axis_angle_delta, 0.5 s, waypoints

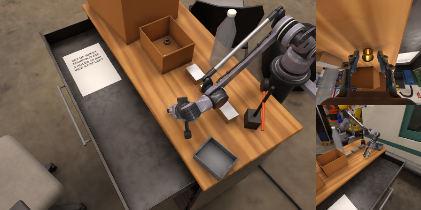R 544 -57 903, -18 -52 -83, 94 -33 0, 52. Camera 858 364 1780, -24 -46 -85, -88 47 0

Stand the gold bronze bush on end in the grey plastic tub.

position: 0.0 0.2 -0.2; rotation: -0.94 0.35 0.00 11.5
